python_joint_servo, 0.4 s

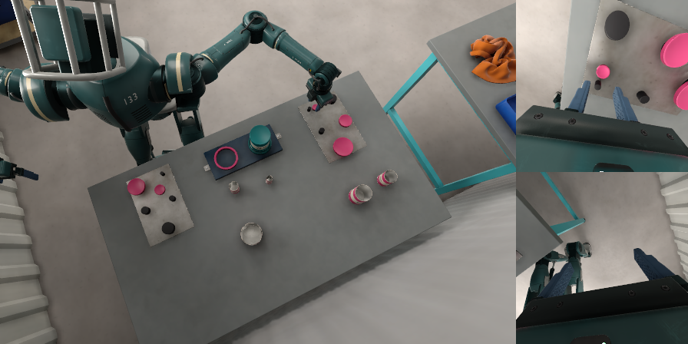R joints 24 120 -24 130 -67 75 -156, 281 -399 167, 0 0 -100, 0 -100 0, 110. L joints 95 136 -96 91 -93 88 -111, 40 684 62, 0 0 -100, 91 41 0, 42. Torso joints 329. Base. Camera 590 399 1146, -25 3 -97, 9 100 0
right.servo_j([0.420, 2.088, -0.426, 2.263, -1.171, 1.312, -2.719])
right.gripper.move(0.110)
left.servo_j([1.659, 2.373, -1.673, 1.582, -1.631, 1.532, -1.940])
left.gripper.move(0.042)
torso.move(0.329)
base.move(0.000, 0.000, 0.000)

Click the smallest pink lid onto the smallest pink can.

right.servo_j([0.419, 2.088, -0.426, 2.263, -1.172, 1.312, -2.719])
left.servo_j([1.680, 2.352, -1.718, 1.499, -1.642, 1.493, -1.998])
